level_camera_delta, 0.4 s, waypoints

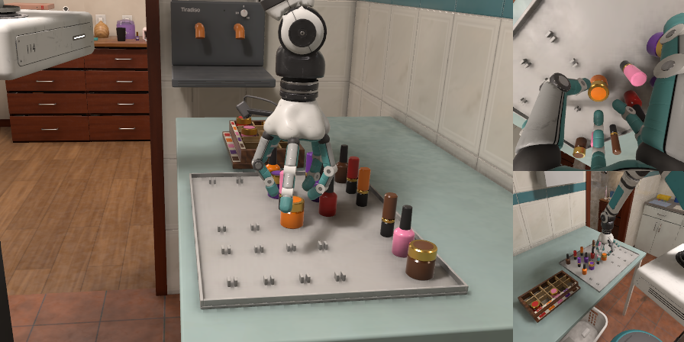R 71 321 848, 0 100 0, 99 0 14, 50, tips 0 -33 147, 113 -37 129, 19 27 147, -19 27 146, -112 -36 130. Base. Camera 394, 1 33 94, 100 -3 0

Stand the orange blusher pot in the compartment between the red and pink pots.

R500522500500500500501t500500500i499500500m500500500r500500500l500500500 B500500500
